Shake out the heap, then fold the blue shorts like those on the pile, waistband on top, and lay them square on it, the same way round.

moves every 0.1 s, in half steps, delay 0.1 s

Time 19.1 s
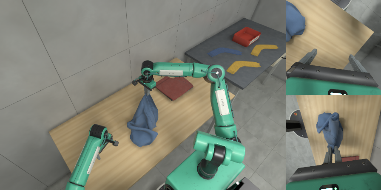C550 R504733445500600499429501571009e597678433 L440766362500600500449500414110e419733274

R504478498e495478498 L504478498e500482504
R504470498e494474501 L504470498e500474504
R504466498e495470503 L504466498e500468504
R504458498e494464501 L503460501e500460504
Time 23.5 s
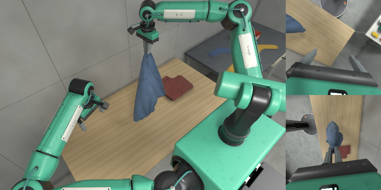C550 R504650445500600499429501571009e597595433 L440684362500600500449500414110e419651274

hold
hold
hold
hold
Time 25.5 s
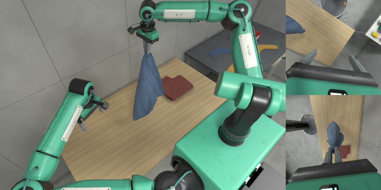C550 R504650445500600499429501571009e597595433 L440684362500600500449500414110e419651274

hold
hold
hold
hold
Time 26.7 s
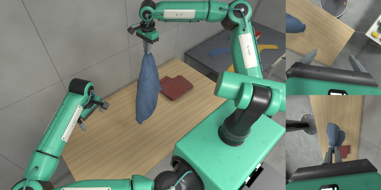C550 R504650445500600499429501571009e597595433 L440684362500600500449500414110e419651274

hold
hold
hold
hold
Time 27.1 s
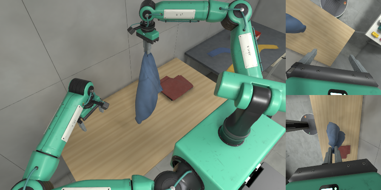C550 R504650445500600499429501571009e597595433 L440684362500600500449500414110e419651274

hold
hold
hold
hold
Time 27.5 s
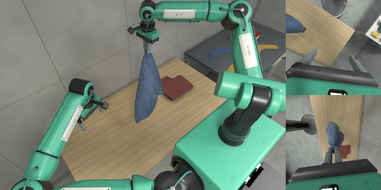C550 R504650445500600499429501571009e597595433 L440684362500600500449500414110e419651274

hold
hold
hold
hold
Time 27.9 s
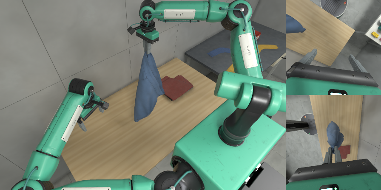C550 R504650445500600499429501571009e597595433 L440684362500600500449500414110e419651274

hold
hold
hold
hold
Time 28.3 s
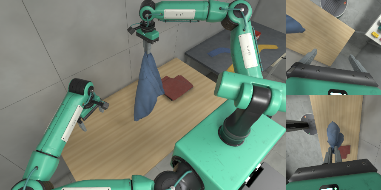C550 R504650445500600499429501571009e597595433 L440684362500600500449500414110e419651274

hold
hold
hold
hold
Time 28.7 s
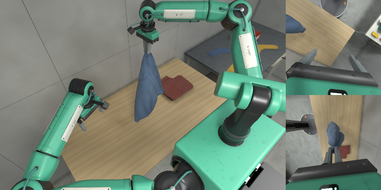C550 R504650445500600499429501571009e597595433 L440684362500600500449500414110e419651274

hold
hold
hold
hold
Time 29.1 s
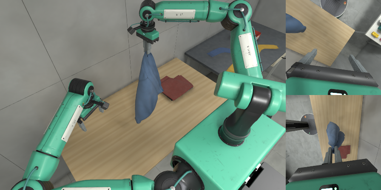C550 R504650445500600499429501571009e597595433 L440684362500600500449500414110e419651274

hold
hold
hold
hold
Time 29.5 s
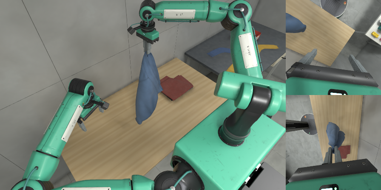C550 R504650445500600499429501571009e597595433 L440684362500600500449500414110e419651274

hold
R503498497500504500500 L504500500502496499500
R503498497500506500500 L504504500505494497500
R501496497500506500500 L504506500507492497500
R500496496500506500500 L504506500507490497500
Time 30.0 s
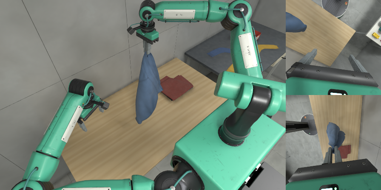C550 R504650445500600499431501573009e597595433 L440685362501600502451502413110e419651273

R500496496500508500500 L504508500507490497500
R501496497500510500500 L506510499506490495500
R501496497501510502500 L507510501508488494500
R501498497501510502500 L505510502511486495500
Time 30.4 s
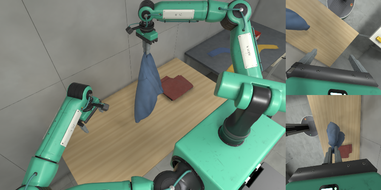C550 R503650444500600499436501577009e596595432 L440687363504600507458508410110e419653270

R501498497500510500500 L505510502511486495500
R500496496500510500500 L507512501510486493500
R500496496500512500500 L507512501510486493500
R498496496500512500500 L505512502511486495500
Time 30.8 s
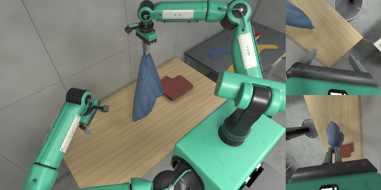C550 R502650444500600499442501581009e595594431 L441690363507599515468516407110e420655266

R498496496500512500500 L507514501511484495500
R498496496501512502500 L507514501512482492500
R500496496501514502500 L508514503514482491500
R500498496500514500500 L509514500513482494500
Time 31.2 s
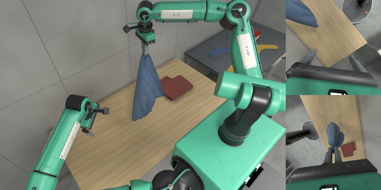C550 R501650443500600499450500586009e594593430 L441693364509597524481526405110e421658261

R498498496500514500500 L510516502513482494500
R498496496500514500500e485496491 L508516503514482491500
R498496496500516500500 L508516503514482491500
R497496495500516500500 L509516500514480491500
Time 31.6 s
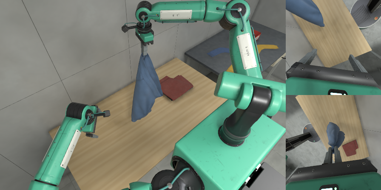C550 R500650442500600499460501591008e593592429 L442697365511593535495536407110e422660255

R497498495500516500500 L510516502516480491500
R498498496500516500500 L510516502516480492500
R498496496501516502500 L511518504515480493500
R498496496501516502500 L510518502514480491500
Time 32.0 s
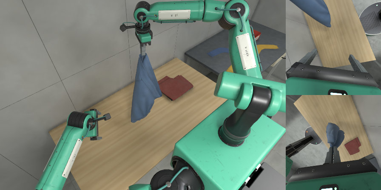C550 R498650441500600500471501596004e591591428 L443701365510588547512546412110e424663248

R498498496500516500500 L510518502516480491500
R497498497500516500500e485508500 L510518502516478491500
R496496495500518500500 L512518501516478491500
R497496497500518500500e488512508 L510518502516478492500
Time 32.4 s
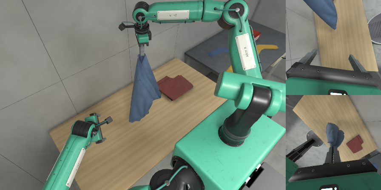C550 R497650441500600500483500599004e590591427 L445706366508581557528553420110e426665243

R498496496500516500500 L510518502516478492500
R499498498500516500500 L510518502516478491500
R498496496500518500500 L512518501516482488500
R496496495501518502500 L514518502515484484500
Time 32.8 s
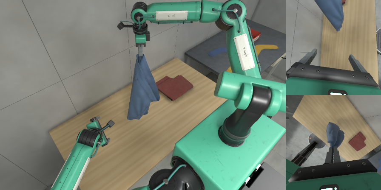C550 R495650440500600500496500600004e588592427 L446710366502574568545560433110e428666238

R496496495501518502500 L516518501514488483500
R497498497500518500500 L519518502515490480500
R497498497500518500500 L520520504516490477500
R497496497500516500500 L521520503516490477500
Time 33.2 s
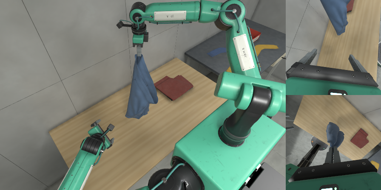C550 R493650440500600500510500600004e587591426 L448715367504565576559560445110e430668235

R498496496500516500500 L522518505517490479500
R498498496500518500500 L524516504515492480500
R497498497500518500500e487512506 L527518505515492480500
R497496497500516500500 L528518507515492480500
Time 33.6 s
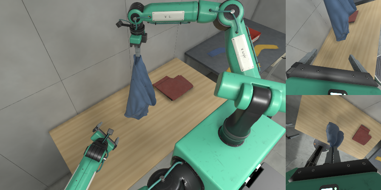C550 R492650439500600500522500597004e585591424 L452719368509555583572555457110e431670233

R497496499500516500500 L529518506515492480500
R497496497501516502500 L531518505514492478500
R497496495501516502500 L531516505515492480500
R498496496500516500500 L529514506513492481500
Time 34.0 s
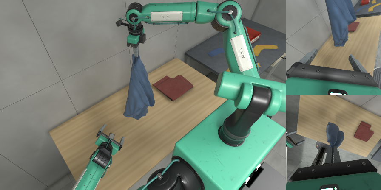C550 R490650439500600500534500594004e583592424 L458724370511544589582547467110e432676233

R499496498498514501500 L528514504512492483500
R499498498498510501500 L525512506511494486500
R499498498500510500500 L524512504509494487500
R499496498500512500500 L524512504510494484500
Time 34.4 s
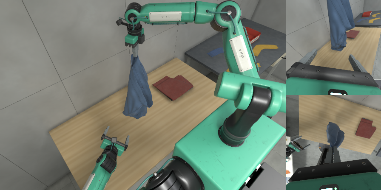C550 R489650438500600500543500590004e582592424 L463727371511534594589538475110e436689231

R497496497500514500500 L528514504512492483500
R497496497500514500500e487508501 L529514506512492483500
R499498498501514502500 L529514506512492483500
R500498500501512502500e491514509 L529514506512492483500
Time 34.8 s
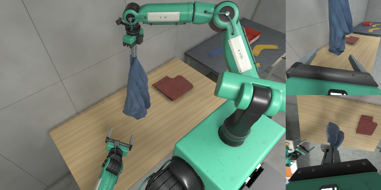C550 R487650438500600500552500585004e580592423 L468730372510524596594529483110e446707228

R500498500500512500500 L528514504512492483500
R499496498500512500500 L527512505511494486500e567568498
R497496497500512500500 L527510505511494486500
R498496496500512500500 L527510505511494486500
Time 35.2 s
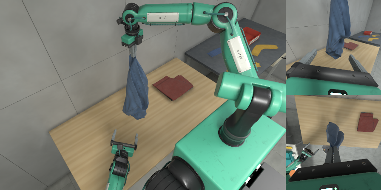C550 R486650438500600500560500580004e579593423 L473733374507515599598519490110e461723227

R499496498500510500500 L524510504509494487500
R499496498500508500500 L524510504508496490500
R499498498500510500500 L522510505508496490500
R500498500501510502500 L520508504507496490500
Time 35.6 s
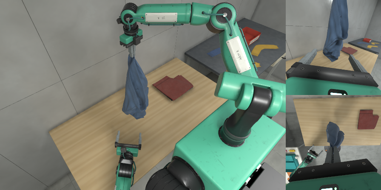C550 R485650438500600500566500575004e577593422 L478736375504507600599509495110e473732227

R500496500501508502500 L520506504507496490500
R502496499500506500500 L519506502507496490500
R504496498500506500500 L517506503506496493500
R504496498 L512504501503498497500
